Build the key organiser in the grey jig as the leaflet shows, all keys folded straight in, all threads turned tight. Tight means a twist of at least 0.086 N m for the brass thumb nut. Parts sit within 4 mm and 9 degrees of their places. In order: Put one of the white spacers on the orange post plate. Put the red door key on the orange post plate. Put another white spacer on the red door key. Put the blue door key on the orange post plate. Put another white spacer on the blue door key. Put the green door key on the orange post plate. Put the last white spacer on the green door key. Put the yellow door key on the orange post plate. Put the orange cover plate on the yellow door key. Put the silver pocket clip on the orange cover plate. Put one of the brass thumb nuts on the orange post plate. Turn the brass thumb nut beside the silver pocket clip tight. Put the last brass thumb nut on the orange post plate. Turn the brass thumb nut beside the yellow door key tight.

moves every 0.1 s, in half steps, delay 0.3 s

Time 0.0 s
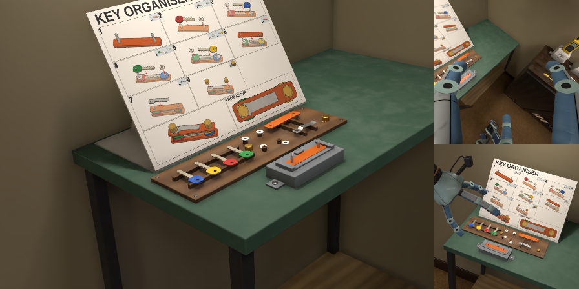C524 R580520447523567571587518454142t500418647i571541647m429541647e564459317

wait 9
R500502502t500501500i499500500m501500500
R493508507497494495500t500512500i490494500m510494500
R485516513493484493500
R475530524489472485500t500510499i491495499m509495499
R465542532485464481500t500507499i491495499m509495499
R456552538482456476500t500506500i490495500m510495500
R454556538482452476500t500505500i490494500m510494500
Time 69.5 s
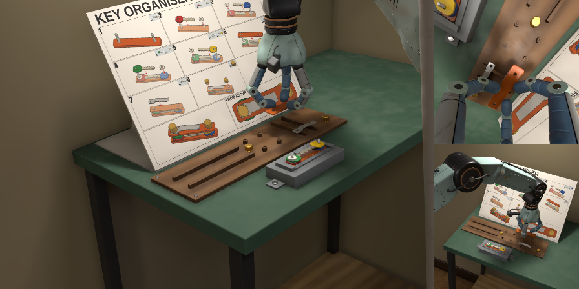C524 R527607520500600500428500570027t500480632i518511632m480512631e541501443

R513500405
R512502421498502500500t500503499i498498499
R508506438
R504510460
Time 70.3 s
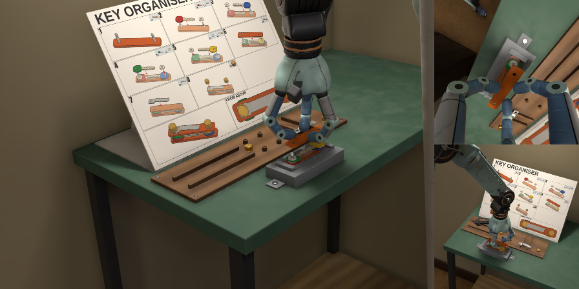C524 R532607487500600501429500571026t500480633i517511632m481512631e542481427

hold
R500502500498500500500
R496504499496502491500
R494508499495504483500
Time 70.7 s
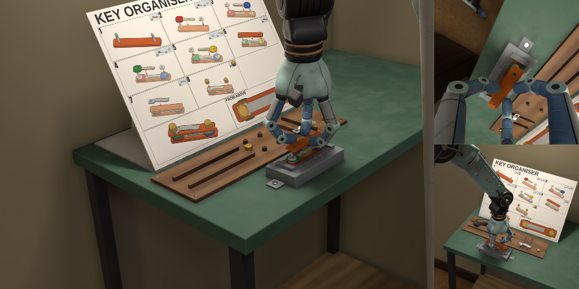C524 R532608486500600500429500571025t500480633i517511632m481512631e542481427

R494508499497504485500
R498508502
R502508500
R502510500
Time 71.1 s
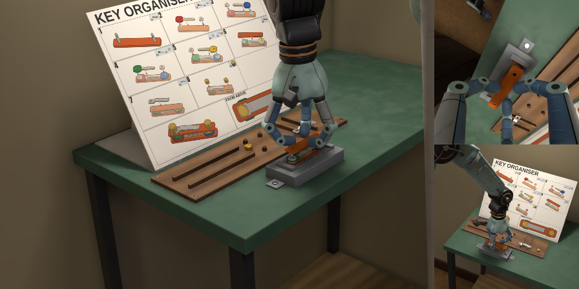C524 R532609486507600498431506572025t500480633i517511632m481512631e540483428

R500508500
R498508500
hold
hold
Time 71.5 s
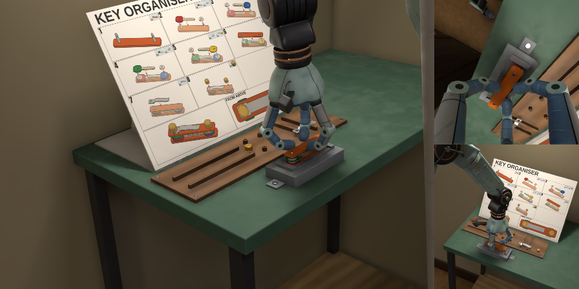C524 R532611486509600497432509572025t500480633i517511632m481512631e539485430

hold
hold
hold
hold
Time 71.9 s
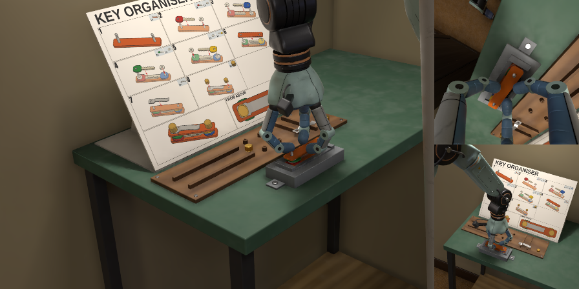C524 R531612486509600497431508572025t500480633i517511632m481512631e539485430

hold
hold
Rt500500499i501499500m499499500
Rt500497499i503501501m498500501
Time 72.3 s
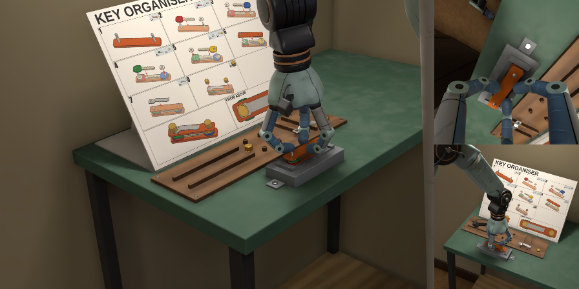C524 R531612486509600497431508572025t500480633i517511632m481512631e539485430

Rt500495499i505502501m497501501
hold
hold
R500498500
